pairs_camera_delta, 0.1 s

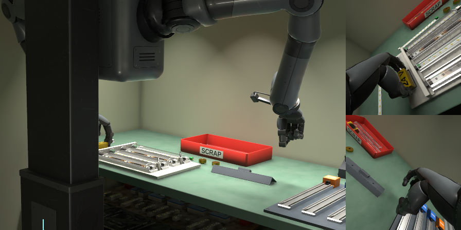R 345 95 1549, -3 99 16, 51 -12 85, 19, tips 17 22 107, 26 71 109, 6 44 74, -13 40 67. L -271 107 1886, -3 99 15, -66 9 -75, 54, tips 17 -12 123, 27 -82 124, 6 -82 125, -14 -43 56. Base. Camera 1331, 2 -99 -16

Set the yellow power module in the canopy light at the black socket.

R: position x=+0 y=+0 z=+0 thumb thumb_x=+0 thumb_y=+0 thumb_z=+0 index index_x=+0 index_y=+0 index_z=+0 middle middle_x=+0 middle_y=+0 middle_z=-1 ring ring_x=+0 ring_y=+0 ring_z=+0 | L: position x=+0 y=+0 z=+0 grip=-14 thumb thumb_x=+2 thumb_y=-25 thumb_z=-4 index index_x=-1 index_y=+12 index_z=-1 middle middle_x=+0 middle_y=+13 middle_z=-3 ring ring_x=+0 ring_y=+0 ring_z=+0 | base forward=+0 left=+0 turn_left=+0.0
